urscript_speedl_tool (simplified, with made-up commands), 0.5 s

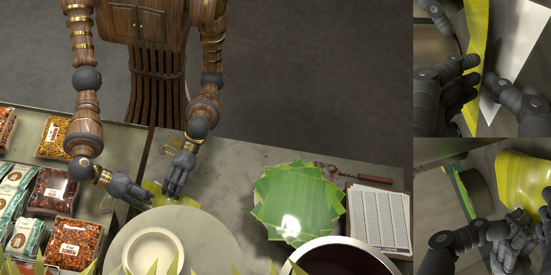R -73 1331 512, 90 35 -25, -29 92 26, 38, tips 0 18 121, 23 74 147, 0 74 147, -23 74 147. L -16 1422 574, -35 46 -82, 18 89 42, 0, tips 0 8 144, 23 -11 147, 0 -9 146, -23 -11 147. Camera 2410, 6 87 48, 100 -7 0

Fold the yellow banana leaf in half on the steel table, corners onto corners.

right: speedl(in_tool([0.000, 0.000, 0.000, 0.00, 0.00, 0.00]), a=5)
right: rq_move(177)
right: set_thumb([0.000, 0.000, -0.005])
right: set_index([0.000, 0.000, 0.000])
right: set_middle([0.000, 0.000, 0.000])
right: set_ring([0.000, 0.000, 0.000])
left: speedl(in_tool([-0.021, -0.004, 0.007, 0.00, 0.16, 0.08]), a=5)
left: rq_move(255)
left: set_thumb([0.000, 0.000, 0.000])
left: set_index([0.000, 0.000, 0.000])
left: set_middle([0.000, 0.000, 0.000])
left: set_ring([0.000, 0.000, 0.000])
